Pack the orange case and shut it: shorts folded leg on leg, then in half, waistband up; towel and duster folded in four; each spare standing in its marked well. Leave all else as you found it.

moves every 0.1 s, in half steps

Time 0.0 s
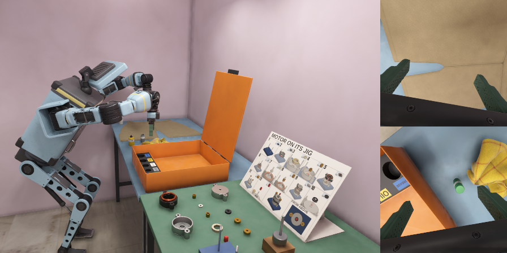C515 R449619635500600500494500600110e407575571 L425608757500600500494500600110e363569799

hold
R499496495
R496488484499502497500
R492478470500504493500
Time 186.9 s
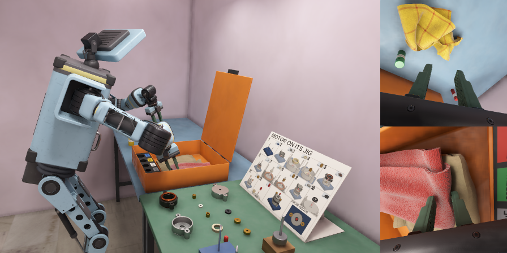C515 R487644562535593513413538467031e471575480 L456613668527595518559469575039e385596697

R497506498
hold
hold
hold
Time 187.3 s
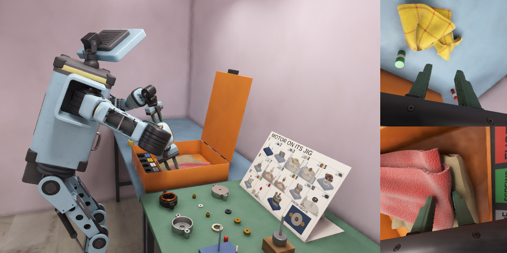C515 R487645562535593513413538467030e471575480 L456613668527595518559469575039e385596697

R496486500
R492468498500500500503
R487450495
R484440496499502502505
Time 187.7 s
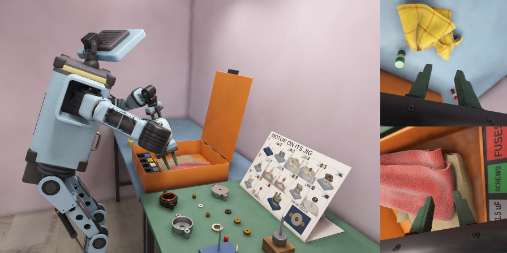C515 R484637561535593513413538467036e471573478 L456613668527595518559469575039e385596697

R489438496500508504500e508468498
R495440497500516507504e510468503
R497448498499526511500e512474511
R497454498499532513504
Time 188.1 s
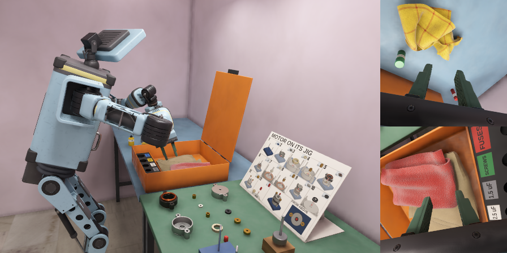C515 R483625561531595508407532480044e473567479 L456613668527595518559469575039e385596697

R498460499498534515500
R498464499498534515504
R498466499499532513500
R498466499498532512504
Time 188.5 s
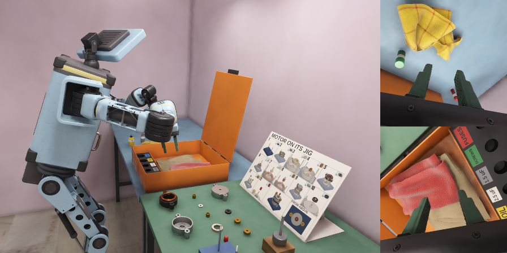C515 R483617560522598501403522504052e475564482 L456613668527595518559469575039e385596697

R498468499500534512500
R499468502501534510505
R499468502502534508500
R501468503503534506504
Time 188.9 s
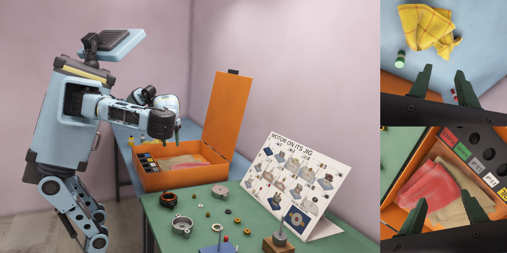C515 R482610560514599497405515529061e476561485 L456613668527595518559469575039e385596697

R501470503503536506500
R501470505503536506505
R502470508503534506500e505484507
R502470508504534505504
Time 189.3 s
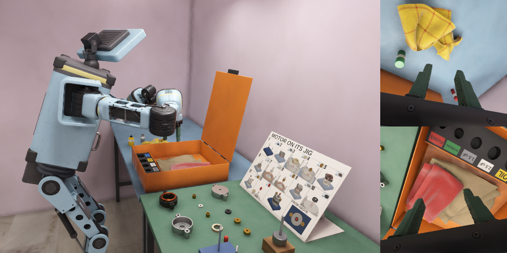C515 R483603562509600497416509553070e477559487 L456613668527595518559469575039e385596697

R503472506504534505500
R504474509505534507505
R505474512505536507500
R505476512504534505503
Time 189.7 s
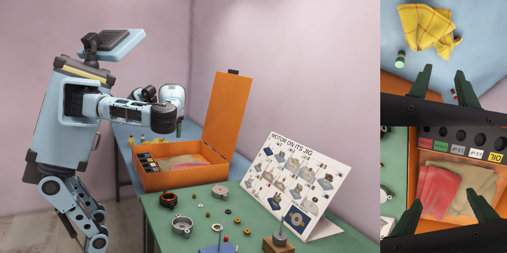C515 R484597564503600498433503574078e478557488 L456613668527595518559469575039e385596697

R504480509504530505500
R503482506504528505500
R503486506502522504500
R503492506501514503500
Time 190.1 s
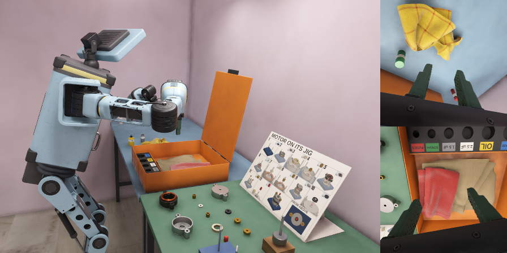C515 R484594565500600500447500585078e479556490 L456613668527595518559469575039e385596697

R502496504
R502498501500502500503
R500500500
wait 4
L499500497500502500500
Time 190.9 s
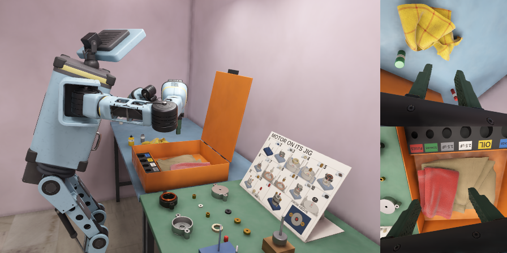C515 R484593566500600500449500586081e479556490 L456613668527595518559469575039e385596697

L501502494499504502500
L501504489496508502500
L502506485494512503500e501496503
L499506481494516503500e500492504
